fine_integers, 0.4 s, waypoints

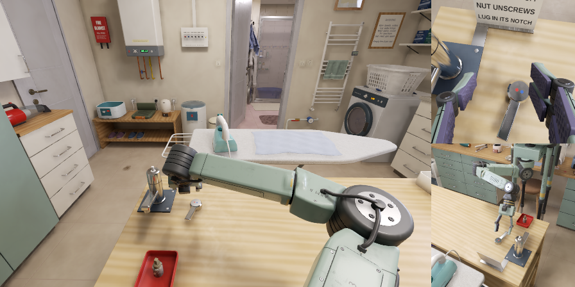R 788 113 110, 63 10 -77, 15 -99 0, 66. Camera 247 2 547, 89 2 -45, 2 -100 0
78849,11332,10969,-28978,-2202,-10398,6620

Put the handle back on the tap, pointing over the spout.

78663,8242,6440,-29167,-2001,-10314,6620
